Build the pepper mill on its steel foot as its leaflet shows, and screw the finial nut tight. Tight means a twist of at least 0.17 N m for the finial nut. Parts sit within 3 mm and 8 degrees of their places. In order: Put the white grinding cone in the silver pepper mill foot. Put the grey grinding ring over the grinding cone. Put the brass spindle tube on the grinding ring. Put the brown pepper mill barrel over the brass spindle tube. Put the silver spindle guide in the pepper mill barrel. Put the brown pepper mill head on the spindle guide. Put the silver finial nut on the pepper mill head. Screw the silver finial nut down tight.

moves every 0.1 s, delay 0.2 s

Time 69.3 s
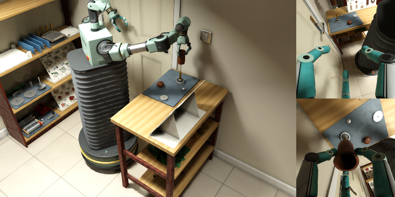C539 R563775711500600499401500511049t500468646i530517646m473516646e524723654 L445765805554564445450471418090t500553647i546474647m454474647e365777846

R499555499
R499554498
R499549498
R499543498
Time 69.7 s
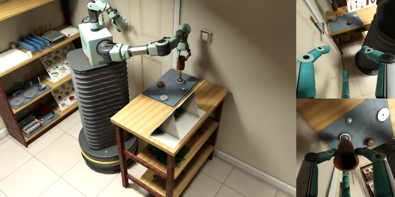C539 R564794712498600499401498511049t500468646i530517646m473516646e526733653 L445765805553564445450471418090t500553647i546474647m454474647e365777846

R499536499
R499530499
R499523499
R499518499
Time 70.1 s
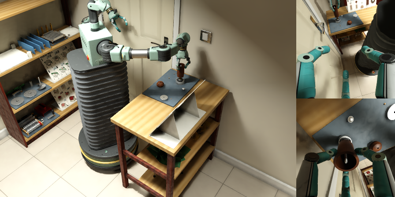C539 R564806711498600499401498511049t500468646i530517646m473516646e526742653 L445765805554564445450471418090t500553647i546474647m454474647e365777846

R499510499
hold
hold
hold
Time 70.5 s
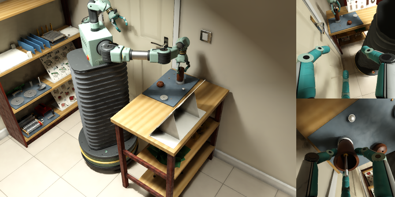C539 R564812711498600499401499511049t500468646i530517646m473516646e526744653 L445765805554564445450471418090t500553647i546474647m454474647e365777846

R498499499
R498497500
R499497498
R500498496
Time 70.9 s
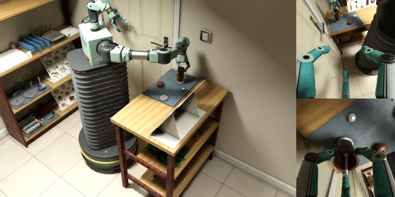C539 R564812712499600500401499511049t500468646i530517646m473516646e526744653 L445765805554564445450471418090t500553647i546474647m454474647e365777846

R501498498i479488492m519487492
R500499500
R498499500
R497499498
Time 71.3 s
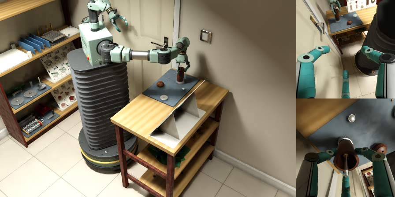C539 R564811711498600499401498511049t500468646i530517646m473516646e526744653 L445765805554564445450471418090t500553647i546474647m454474647e365777846

R499499498
R502499499
R500500500
R497500500
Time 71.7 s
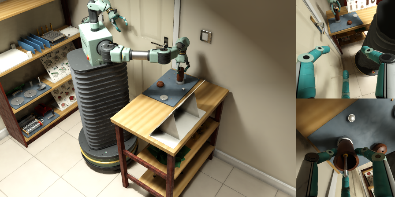C539 R564812711498600499401499511049t500468646i529517646m473515646e526744653 L445765805554564445450471418090t500553647i546474647m454474647e365777846

R497500499
R499500498
hold
hold
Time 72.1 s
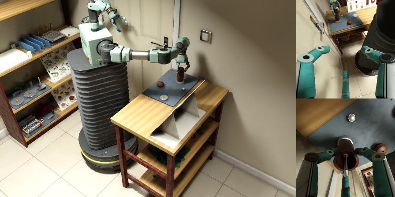C539 R563812712498600499401499511049t500468646i529517646m473515646e526745653 L445765805554564445450471418090t500553647i546474647m454474647e365777846

hold
R500503499
R500508499
R499510499
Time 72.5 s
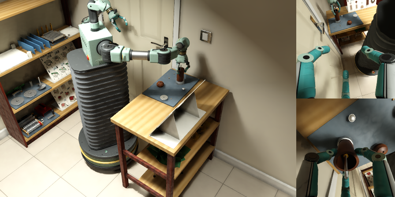C539 R564813711498600499401499511049t500468646i529517646m473515646e526745653 L445765805554564445450471418090t500553647i546474647m454474647e365777846

R499508499t500513496i485490495m515491494
R499504499t500504499i495496499m505497499
Rt500499500i501500500m499500500
Rt500498500i501501500m498501500
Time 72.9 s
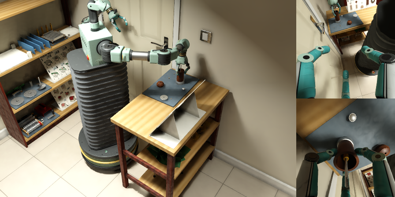C539 R564816711498600499401498511050t500467646i530517646m472516646e526747653 L445765805554564445450471418090t500553647i546474647m454474647e365777846

Rt500497500i503502500m497501500
Rt500496500i503502500m497502500
Rt500493500i506503500m493504500
Ri503502500
R499499499i502501500
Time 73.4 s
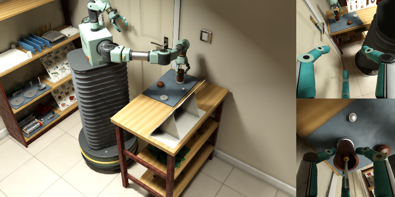C539 R564816711498600499401499511060t500462647i534520646m468518647e526747653 L445765805554564445450471418090t500553647i546474647m454474647e365777846

hold
hold
hold
R498487497
R496474494500499500500t500497500i503502500m498502500
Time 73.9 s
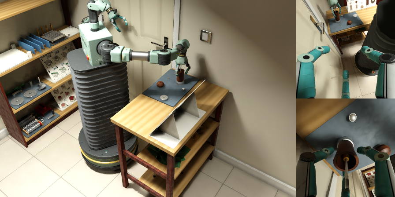C539 R564816712498600499401498511067t500458646i536521646m464521647e526747653 L445765805554564445450471418090t500553647i546474647m454474647e365777846

R490463483500496500500
R481463471500493500500t500498500
R473477458501489500500
R468494451501487500500
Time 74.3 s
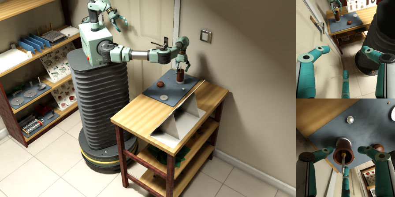C539 R561806707499600499400499507072t500456646i538522646m462522646e525741647 L445765806554564445450471418090t500553647i546474647m454474647e365777846

R466511447500486500500
R466520447500485500500
R466526448500485501500
R467529450500485500500
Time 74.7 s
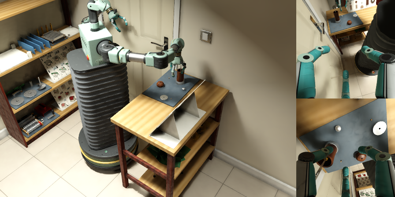C539 R549809689500600500401499489072t500456646i538522646m462522646e519741628 L445765805553564445450471418090t500553647i546474647m454474647e365777846

R467531451500485500500
R467532451500486500500
R469532453500486500500
R472531457500487500500
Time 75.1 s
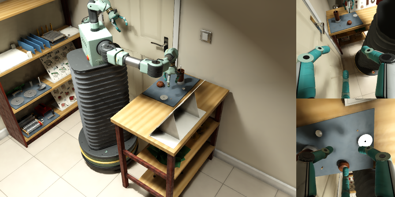C539 R539818674500600499403500474072t500456646i538522646m462522646e510746612 L445765805554564445450471418090t500553647i546474647m454474647e365777846

R478528467500489500500
R484523477500492500500
R491514487500495500500
hold
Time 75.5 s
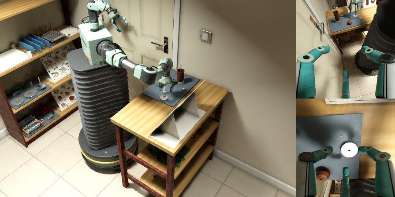C539 R530829662500600500408500461072t500456646i538522646m462522646e501749602 L445765805553564445450471418090t500553647i546474647m454474647e365777847

R498501498
hold
hold
hold
hold
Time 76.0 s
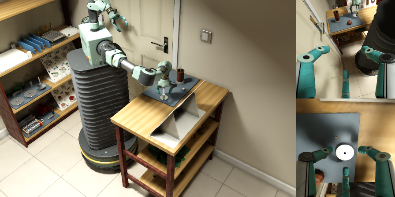C539 R530830661500600499409500459072t500456646i538522646m462522646e500750601 L445765805554564445450471418090t500553647i546474647m454474647e365777847

R500499501
hold
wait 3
R498507501
R497516502
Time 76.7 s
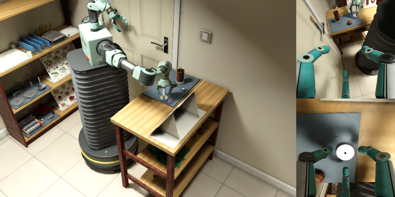C539 R530830661500600499409500460072t500456646i538522646m462522646e500750601 L445765805553564445450471418090t500553647i546474647m454474647e365777847

R498520501
R499517500
R499510500
hold
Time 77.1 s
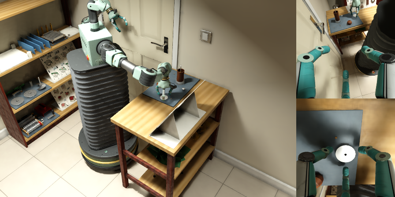C539 R530836662500600499409499460072t500456646i538522646m462522646e501752603 L445765805553564445450471418090t500553647i546474647m454474647e365777847

hold
hold
Rt500505500i496498500m504497500
hold
Rt500505500i496497500
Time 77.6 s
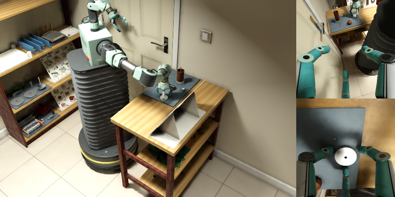C539 R530837662500600499409500460072t500456646i538522646m462522646e502752603 L445765805554564445450471418090t500553647i546474647m454474647e365777847

Rt500505500i496497500m504497500
Rt500505500i496498500m504498500
Rt500505500i496498500m504498500
Rt500505500i496498500m504498500
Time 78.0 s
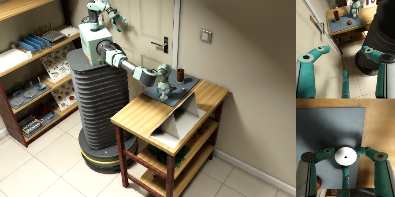C539 R529837662500600500409499460060t500463646i533519646m465520647e502752603 L445765805554564445450471418090t500553647i546474647m454474647e365777847

Rt500499500i496498500m504498500
Ri501500500m504497500
Rm504497500
Rm504497500
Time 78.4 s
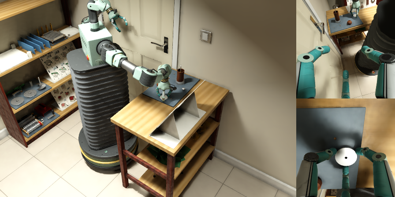C539 R529837662500600500409499460057t500464647i532518647m468518647e502752603 L445765805554564445450471418090t500553647i546474647m454474647e365777847

Rm505497500
hold
Rt500502500i498499500m503499499
Rt500506498i492496498m508496497
Rt500510497i487493496m513493495
R499495499t500511497i486492496m514492495
R499487500
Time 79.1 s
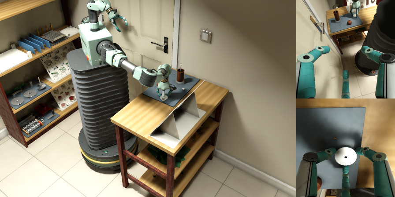C539 R530837662500600500409500460053t500465646i531518646m471517646e502752603 L445765805553564445450471418090t500553647i546474647m454474647e365777847

R502474504
R506461510
R512452519
R518448528e519480521 Le500500500
